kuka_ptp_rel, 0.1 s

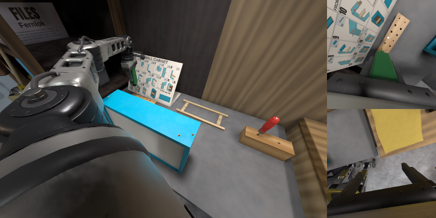R joints 107 74 -84 115 -76 109 29, 359 -329 338, 0 -1 -100, 26 -97 1, 110. L joints 90 76 -97 39 -85 83 -91, 366 702 189, 3 3 -100, -80 -60 -4, 42. Torso joints 466. Base. Head 50 44. Camera 93 63 542, 46 55 -70, 77 -64 0

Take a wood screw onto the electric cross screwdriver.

L: PTP_REL {A1 -0.07, A2 -0.11, A3 0.01, A4 0.00, A5 0.03, A6 -0.05, A7 0.11}
L: GRIP(31.5)
